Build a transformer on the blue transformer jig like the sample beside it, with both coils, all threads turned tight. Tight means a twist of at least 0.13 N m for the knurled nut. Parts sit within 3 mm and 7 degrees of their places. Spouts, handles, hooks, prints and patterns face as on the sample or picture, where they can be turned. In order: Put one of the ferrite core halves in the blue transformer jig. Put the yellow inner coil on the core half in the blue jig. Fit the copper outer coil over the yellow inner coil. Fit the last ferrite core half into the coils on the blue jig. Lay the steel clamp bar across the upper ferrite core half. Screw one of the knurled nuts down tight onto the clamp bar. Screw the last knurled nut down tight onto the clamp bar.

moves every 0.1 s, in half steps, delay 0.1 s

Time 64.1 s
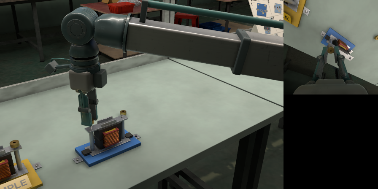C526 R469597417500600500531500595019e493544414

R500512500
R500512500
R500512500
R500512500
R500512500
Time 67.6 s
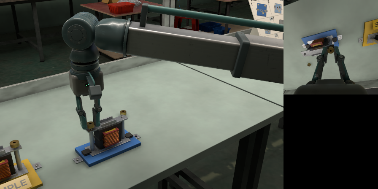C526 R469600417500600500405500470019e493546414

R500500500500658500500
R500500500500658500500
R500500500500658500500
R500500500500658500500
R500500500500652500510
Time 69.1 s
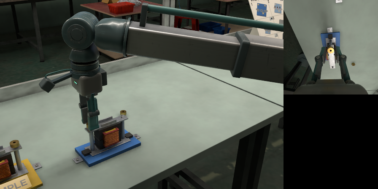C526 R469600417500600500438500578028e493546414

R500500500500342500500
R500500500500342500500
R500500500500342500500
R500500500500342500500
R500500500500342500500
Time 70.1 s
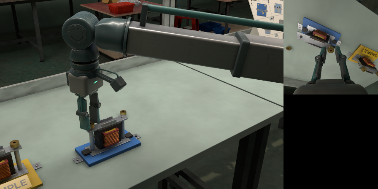C526 R469600417500600500462500407028e493546414

R500500500500342500500
R500500500500342500500
R500500500500342500500
R500500500500342500500
R500500500500342500500
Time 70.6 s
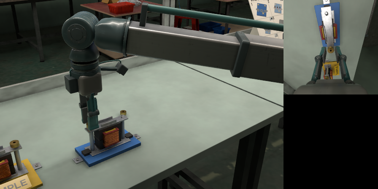C526 R469600417500600500561500421028e493546414

R500500500500342500500
R500500500500342500500
R500500500500342500500
R500500500500340500500
R500500500500340500500
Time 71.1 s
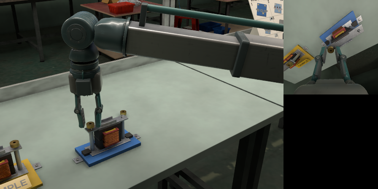C526 R469600417500600500599500513028e493546414

R500500500500340500500
R500500500499350501500
R500500500499388501500
hold
hold
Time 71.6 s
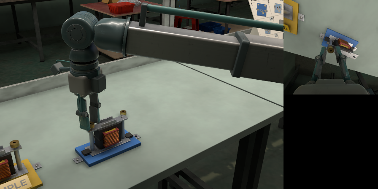C526 R469600417500600500543500590028e493546414

R500500500500490500473
hold
hold
hold
hold
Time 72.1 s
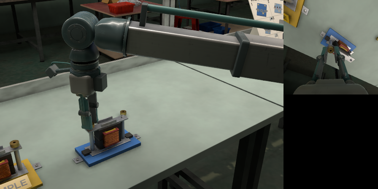C526 R469600417500600500531500595020e493546414

hold
hold
hold
R500500500500546500500
R500500500500594500500
R500500500500632500500
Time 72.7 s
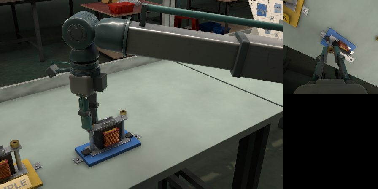C526 R469600417500600500534500594020e493546414

R500500500500650500500
R500500500500654500500
R500500500500658500500
R500500500500658500500
R500500500500658500500
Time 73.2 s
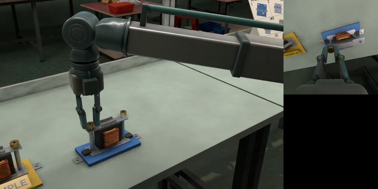C526 R469600417500600500596500529020e493546414

R500500500500658500500
R500500500500658500500
R500500500500658500500
R500500500500658500500
R500500500500658500500
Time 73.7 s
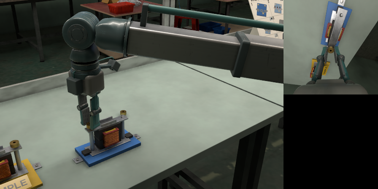C526 R469600417500600500573500432020e494546414

R500500500500660500500
R499500501500660500500
R499500501500658500500
R499498501500658500500
R499498501500658500500
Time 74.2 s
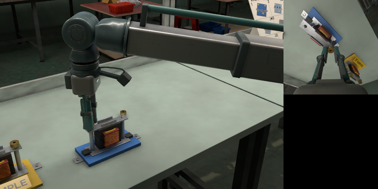C526 R469600417500600500478500403020e493546414

R499498501500658500500
R499498501500658500500
R499498501500658500500
R499498501500660500500
R499498501500660500500
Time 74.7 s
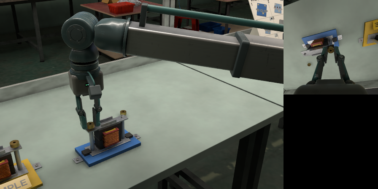C526 R469600417500600500405500470020e493546414

R499498501500660500500
R499498501500658500500
R500498500500658500500
R500498500500658500500
R500498500500650500510
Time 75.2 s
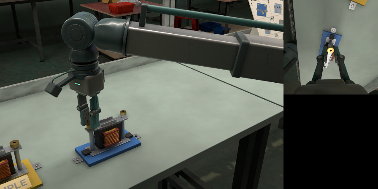C526 R469600417500600500426500568020e493546414

R500498500500612500508
hold
R500500500500530500500
R500500500500502500500
R500500500500458500500
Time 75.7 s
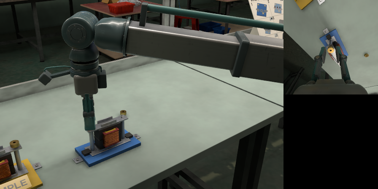C526 R468599417500600500486500599030e493546414

R500500500500410500500
R500500500500372500500
R500500500500352500500
R500500500500344500500
R500500500500342500500
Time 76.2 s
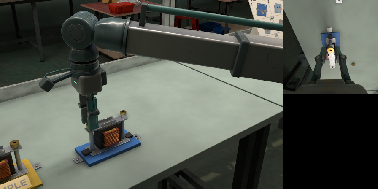C526 R468599417500600500438500578028e493546414

R500500500500342500500
R500500500500342500500
R500500500500342500500
R500500500500342500500
R500500500500342500500
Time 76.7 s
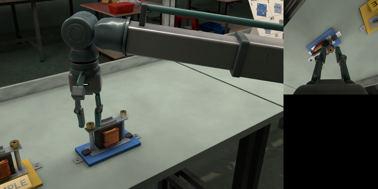C526 R468599417500600500401500486028e493546414

R500500500500342500500
R500500500500342500500
R500500500500342500500
R500500500500340500500
R500500500500340500500
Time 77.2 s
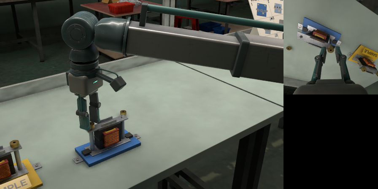C526 R468599417500600500462500407028e493546414

R500500500500342500500
R500500500500342500500
R500500500500342500500
R500500500500342500500
R500500500500342500500
